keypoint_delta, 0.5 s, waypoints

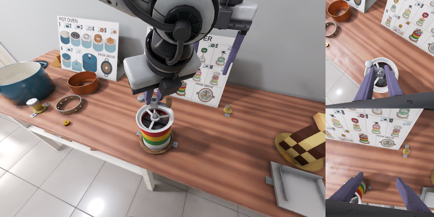R 150 223 385, 0 100 0, 93 0 -36, 93. L -26 254 271, -18 89 42, 91 -1 42, 27. Base. Camera 1287, 0 74 67, 100 0 0

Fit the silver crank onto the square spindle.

R500500500 L501519500494501498503501501 B500500500
